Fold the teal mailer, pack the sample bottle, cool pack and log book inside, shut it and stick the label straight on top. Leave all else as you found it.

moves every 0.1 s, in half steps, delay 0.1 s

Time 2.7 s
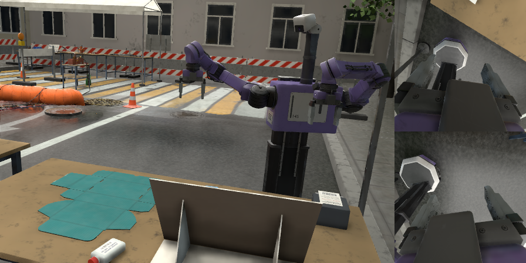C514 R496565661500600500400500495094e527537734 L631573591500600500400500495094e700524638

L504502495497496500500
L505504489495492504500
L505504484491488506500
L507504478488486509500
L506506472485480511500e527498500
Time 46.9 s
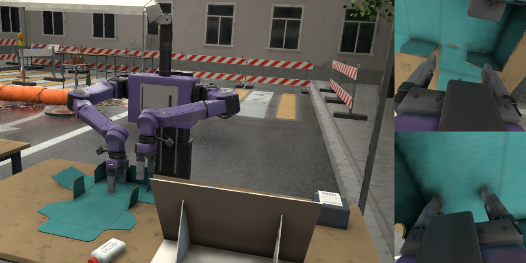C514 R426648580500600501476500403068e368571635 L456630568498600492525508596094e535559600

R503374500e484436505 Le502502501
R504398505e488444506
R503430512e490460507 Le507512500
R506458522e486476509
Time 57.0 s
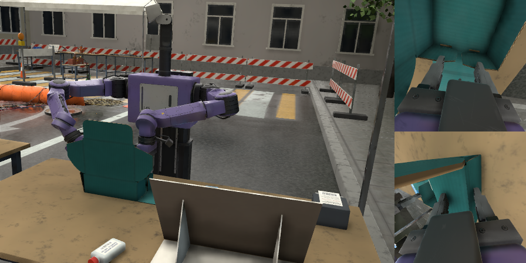C514 R402630580557580481421560515052e336564664 L456631571500600499525501597062e534560600

R508524489493506557489e536450454
R499530492493508557500
R495538494491508553490
R486548495492510551500
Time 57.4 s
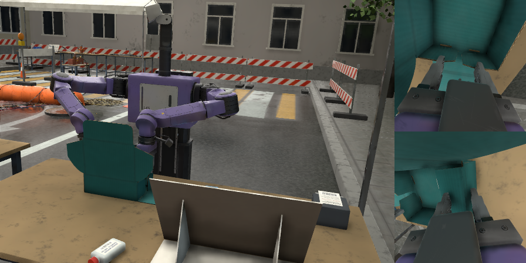C514 R404633579531592477408535517042e342555656 L456631571500600499525501597062e534560600

R485552497493510547500
R482548494495510534500
R482542494496506522500e525508476
R484534495
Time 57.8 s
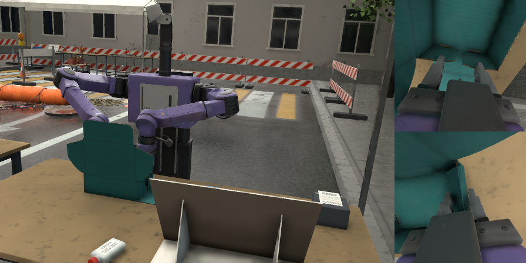C514 R402641579497595470403504522033e351550648 L457631571499600499525501597062e534560600

R488520496501502506467
R492510497
hold
hold
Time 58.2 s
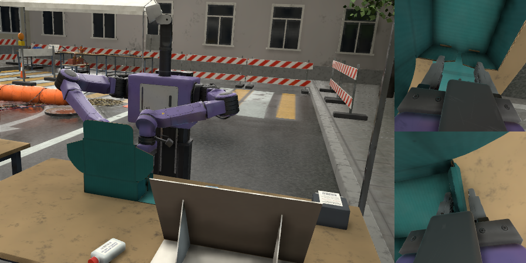C514 R401644578493595470403500524033e353551646 L457631571500600499525501597062e534560600

hold
hold
hold
hold
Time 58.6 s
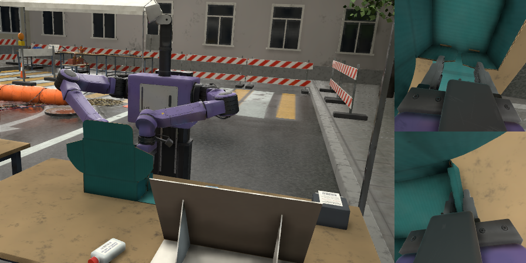C514 R400644578493595470403500524015e352551646 L456631571500600499525501597062e534560600

R500502497
hold
R500500497
hold
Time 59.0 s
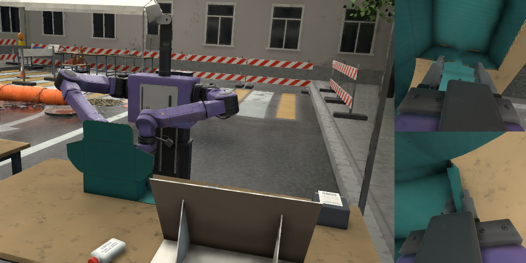C514 R400644578492595470403500524014e352551646 L456631571500600499525501597062e534560600

R500500497500500500500
hold
hold
hold
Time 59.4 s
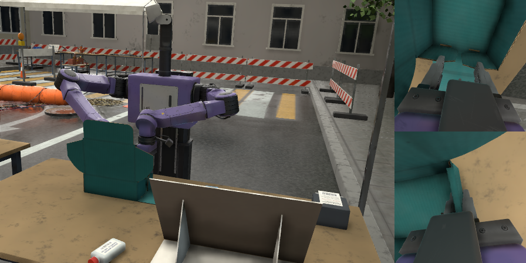C514 R400644578493595470403500524013e352551646 L457631571500600499525501597062e534560600

hold
hold
R501510496494500501500
R502518497490500503500
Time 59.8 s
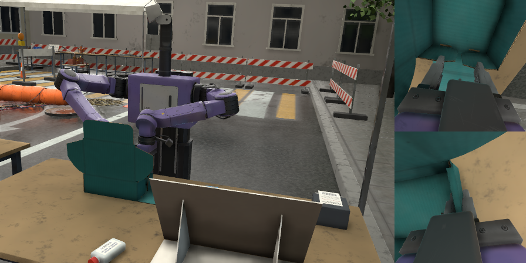C514 R400644578492595470403500524013e352551646 L457631571500600499525501597062e534560600

R502524497
R501532498493500502500
R503538500
R502544501
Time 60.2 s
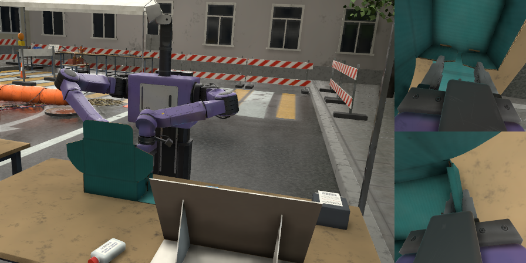C514 R400644578492593465403500524013e352551646 L456631571500600499525501597062e534560600

R503546500
R504546501
R503542500
R503542500503500500509
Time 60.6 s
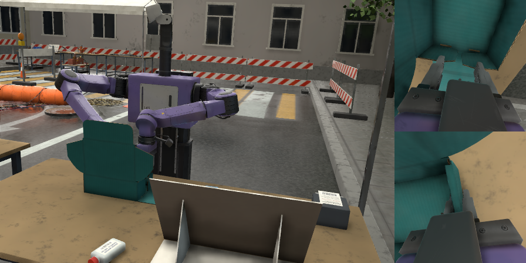C514 R400646578491593464403500524013e352552646 L456631571500600499525501597062e534560600

R503544500
R503542500
R500538497 L502524501
R500536497
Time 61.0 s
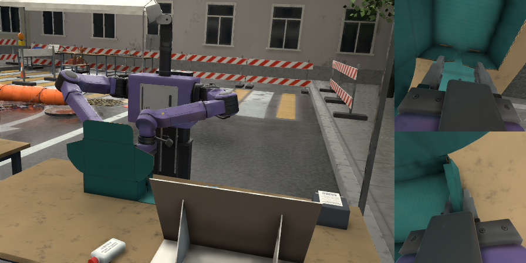C514 R400647578492594467403500524015e353553646 L456631571500600499525501597063e534560600

hold
hold
R500522497493500502500
R500510497492500504490e496506502
R500512497
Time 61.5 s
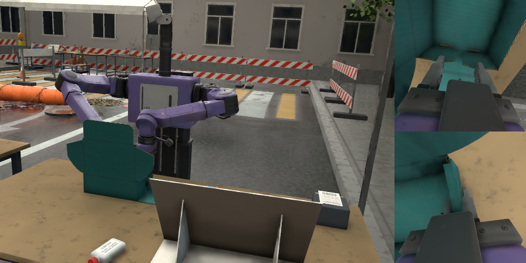C514 R400648578492594467403500524014e353553646 L457631571500600499525501597062e534560600

R501516496
R502522497
R502526497
R502532497
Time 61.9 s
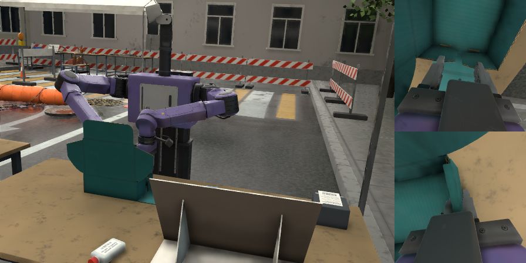C514 R400648578492594467403500524013e353553646 L456631571500600499525501597062e534560600

R502538497492500501509
R501540496
R500542497
hold
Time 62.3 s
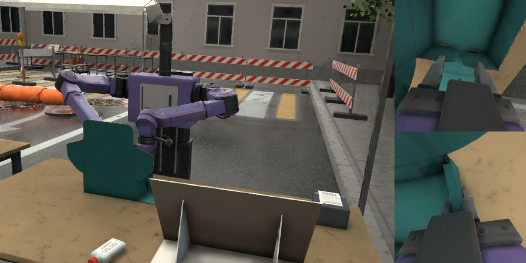C514 R400648578492594466403500524015e353553646 L456631571500600499525501597062e533560600

hold
hold
hold
L515496513
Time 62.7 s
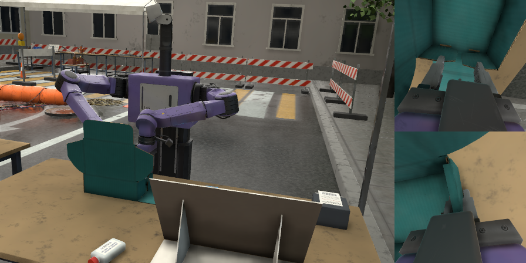C514 R400648578492594466403500524014e353553646 L457631571500600499525501597062e533560600

L528472523
L537460520503492502500e551482515
L538466506506482505460e548488516
L550486492516462509460e551498518
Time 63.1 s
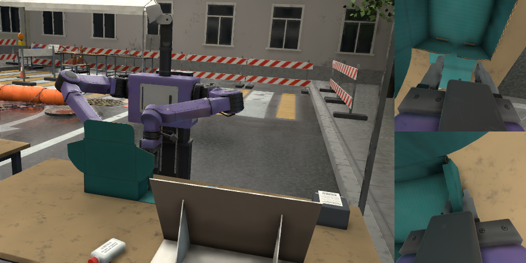C514 R400648578493594467403501523014e353553646 L461626575499600500522500597064e539557602

L563500482523442512460e564504525
L576512471531424518474
L582522463535414520500
L585530456536408522500
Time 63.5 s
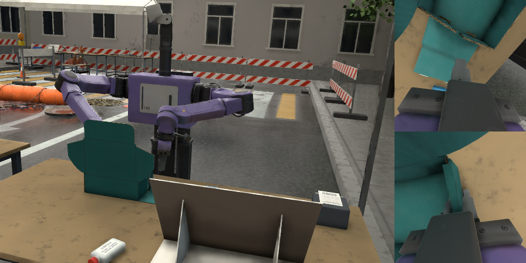C514 R400648578493594467403501523014e353553646 L471625574490599510493489599000e550558606

L583532452537406520500e565526540
L582534449539406521500
L581534448536408522500
L578536448535410520500
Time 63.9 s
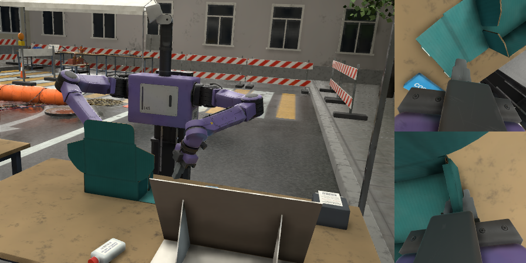C514 R400648578493594467403501523014e353553646 L488630565465591520439461569000e562562613

L568536451531418518500
L550538462527436515500
L530540473517456510500
L509550484508476506500
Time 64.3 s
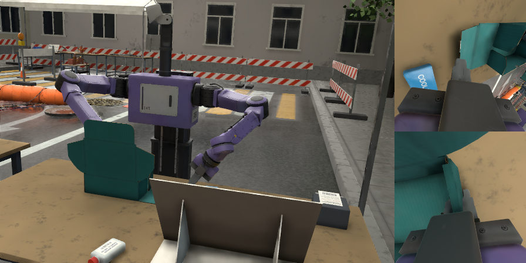C514 R400648578493594467403501523014e352553646 L500636558446583515421444526000e568565618

L497558490503490502500e496524499
L492552497
L491538496
L473522500
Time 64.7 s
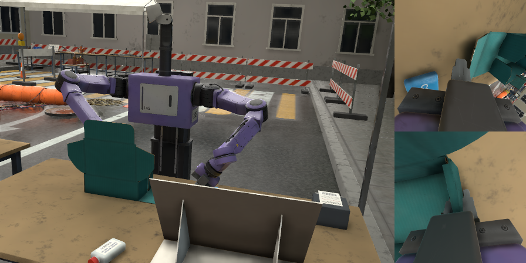C514 R400648578493594467403501523014e353553646 L500644557444582513421442519000e568569618

L454512506
L456494505
L472478501
L470464500502500501500
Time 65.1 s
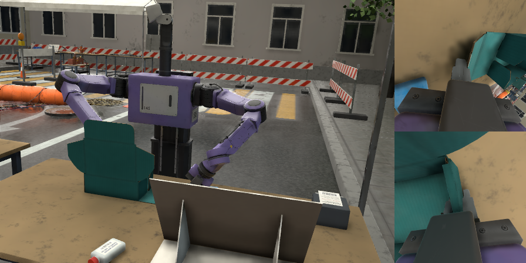C514 R400648578493594467403501523014e353553646 L494645559444582513421442520000e566569617

L454460506502500504516
L442464507
L444472509502500504532
L448478507504500505500e492502494
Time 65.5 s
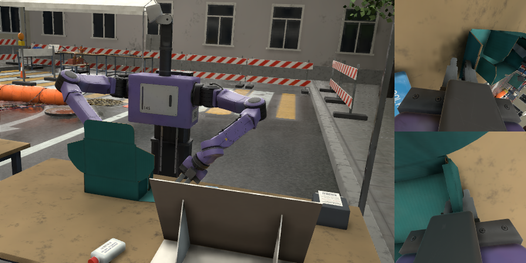C514 R400648578493594467403501523014e353553646 L487638560443581513422441519029e566566616

L451480506502500507524e494506495
L452480507503500510500e492502491
L454480506503502510521e492500494
L451486506505502511500e490500493
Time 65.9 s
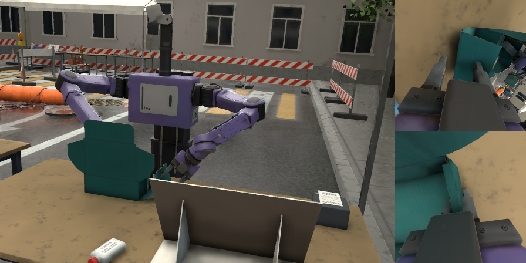C514 R400648578493594467403501523014e353553646 L478633562439578514424437518069e564566615

L447490508503500510508e487506491
L441496509503500510500e484504488
L437498511502500507492
L434498509499502502500
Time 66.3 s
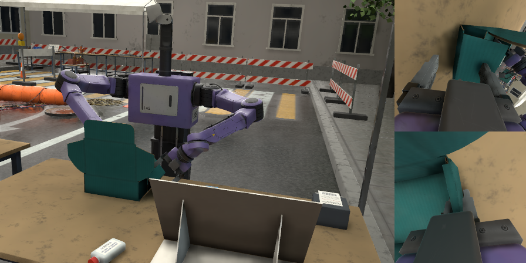C514 R400648578493594467403501523014e353553646 L469630565434574515428432517085e562567613

L431498509495502496477
L434500506492500491500
L438506504487498483492
L451512499483498473500
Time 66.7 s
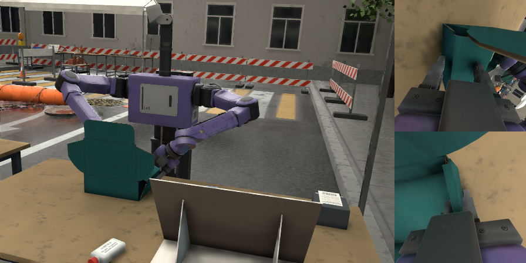C514 R400648578493594467403501523014e353553646 L457629567436576513427435520053e557565609

L462518497476498462500e447456474
L478524493472496454500e441446476
L487526491468494452489
L499534487467490454500
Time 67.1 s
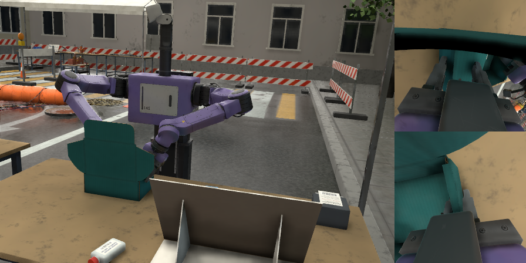C514 R400648578493594467403501523014e353553646 L451632568455589499414457526045e548558605

L501540486468490456490
L508550486471490459500e425464487
L509556487476490462500e425482487
L513554485481492471500
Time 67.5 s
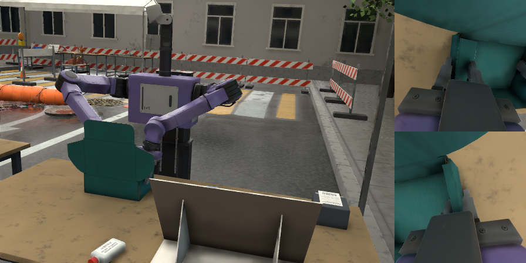C514 R400648578493594467403501523014e353553646 L452637566482596477404488526034e534547602

L515546483487494483500
L511534485
L508522489498498496466
hold
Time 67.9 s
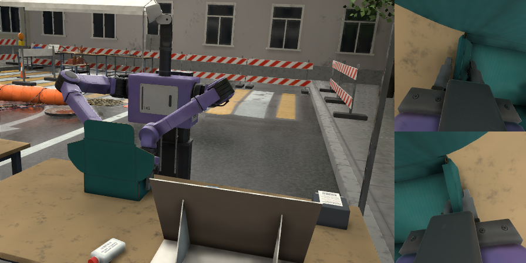C514 R400648578493594467403501523014e353553646 L454643565491595469403499523034e526546601

hold
hold
L498506493
hold
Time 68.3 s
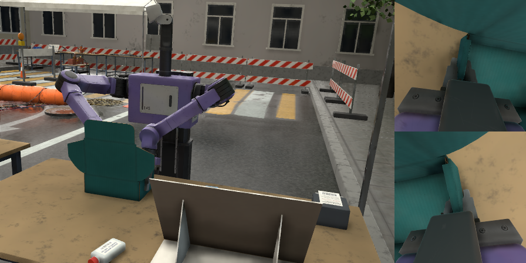C514 R401648578493594467403501523014e353553646 L455644565492595469403499523015e526547601

L498504493
hold
L498502493503502500500
hold
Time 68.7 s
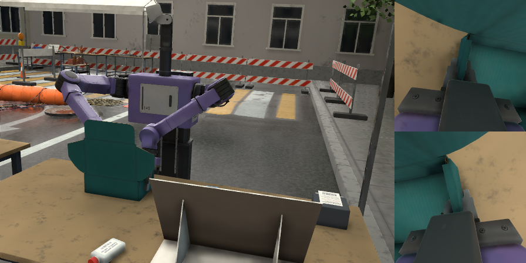C514 R401648578493594467403501523014e353553646 L455644565493595469403500522014e526547601

hold
hold
hold
hold
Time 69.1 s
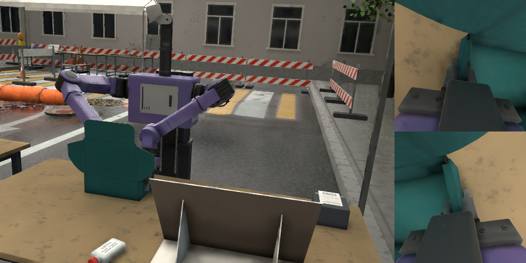C514 R401648578493594467403501523014e353553646 L455644565493595469403500523013e526547601

L496510495497500500509
L496518495492500501490
L496526495492502501497
L497534498496502502493
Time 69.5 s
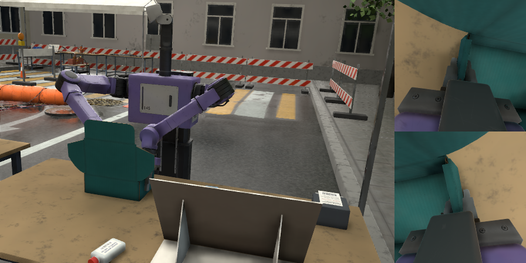C514 R401648578493594467403501523014e353553646 L455644564492593465403500523014e526546601

L497538498500500500492
L497536498503500500493
L497540498503500500493
L497542498503502500493
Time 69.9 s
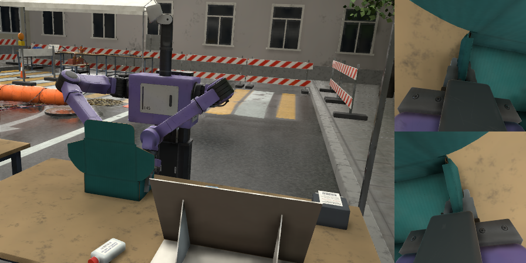C514 R401648578493594467403501523014e353553645 L455645564491593464403500523013e525547601

L497544498
L497542498503502500509
L497544498
L496538495
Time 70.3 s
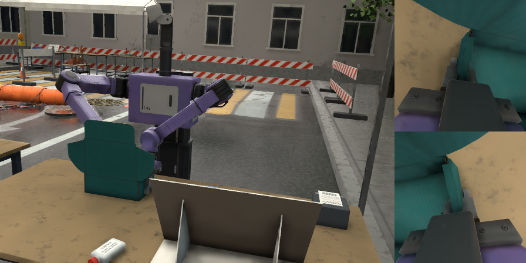C514 R401648578493594467403501523014e353553645 L455647565492593465403500523015e525548600

L496536495
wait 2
L496520495e500514497
L496510495494500501490
hold
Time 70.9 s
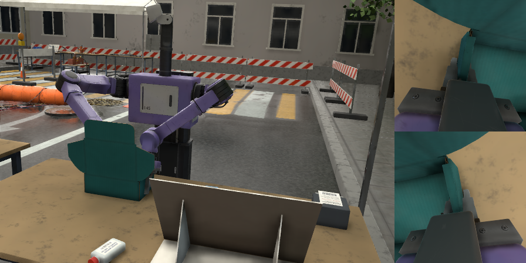C514 R401648578493594467403501523014e353553645 L455648565492594466403500523015e525548600

L496516495
L494522495493502502493
L494526495493502502493
L494532495493502502493
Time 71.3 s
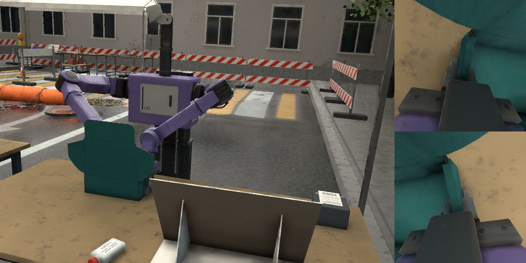C514 R401648578493594467403501523014e353553646 L455648565492594466403500522013e525548600

L495538494493502502509
L495540494
L496542495
hold
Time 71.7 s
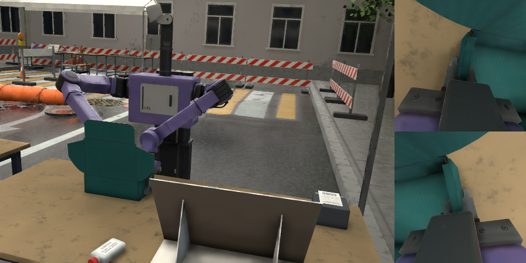C514 R401648578493594467403501523014e353553645 L455648565492594466403500522013e525548600

hold
hold
hold
L496540495
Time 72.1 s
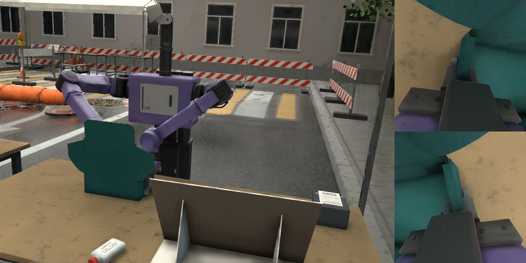C514 R401648578493594467403501523014e353553645 L455648565492594465403500522015e525548600

L496540495494502501500
hold
hold
R495518486499498502505 L498518489501500498505
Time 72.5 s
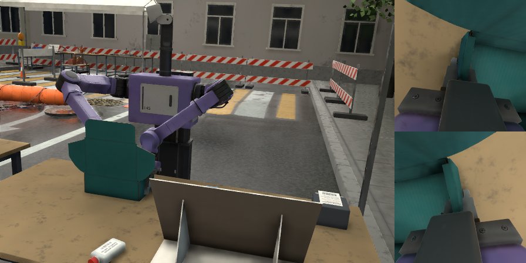C514 R401648578493594467403501523014e353553645 L455648565492594466403500523015e525548600

R495496479506496499500 L500496483507498498500
R496470475506496499500e500486503 L499468482508498499500e509486504
R497442480e496474509 L498442486e517472507
R501422498e492464514 L500422500e519462511
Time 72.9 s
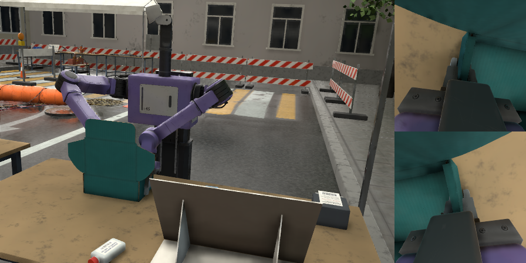C514 R400647576494595469402500522014e353553645 L455647563493595469402500522014e525548601

R502422507e492462514 L500422507499500502505e521464513
R502450504e496476509 L499448504e511476508
R498480499500500500505
hold
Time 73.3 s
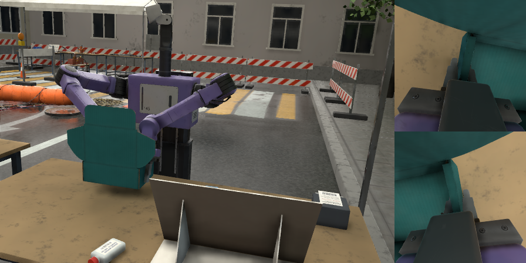C514 R400633576493595469402500522014e352547648 L455633563493595469402500522014e529541603

hold
R502502501
hold
hold
